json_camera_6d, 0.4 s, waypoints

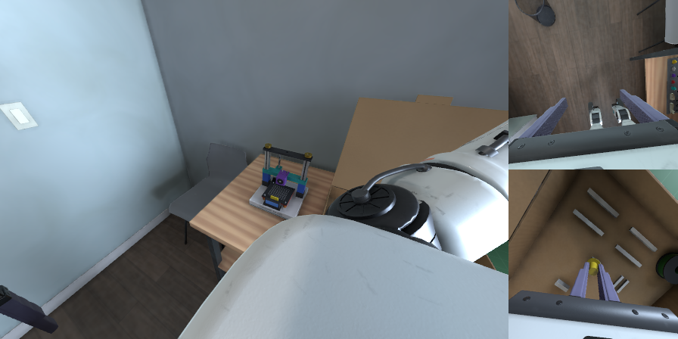R 536 254 587, 0 83 56, 2 56 -83, 20. L -402 311 252, 0 82 57, 50 -49 72, 128. Base. Head -60 34. Camera 591, 0 -82 -57
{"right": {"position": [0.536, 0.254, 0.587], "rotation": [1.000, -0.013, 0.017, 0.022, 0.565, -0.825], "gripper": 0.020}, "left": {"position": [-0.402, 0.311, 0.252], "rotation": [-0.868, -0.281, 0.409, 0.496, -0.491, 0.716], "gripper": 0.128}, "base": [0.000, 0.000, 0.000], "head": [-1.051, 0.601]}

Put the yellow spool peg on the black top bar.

{"right": {"position": [0.518, 0.121, 0.528], "rotation": [0.980, -0.111, 0.166, 0.200, 0.554, -0.808], "gripper": 0.009}, "left": {"position": [-0.402, 0.311, 0.252], "rotation": [-0.868, -0.281, 0.409, 0.496, -0.492, 0.716], "gripper": 0.128}, "base": [0.000, 0.000, 0.000], "head": [-1.049, 0.601]}
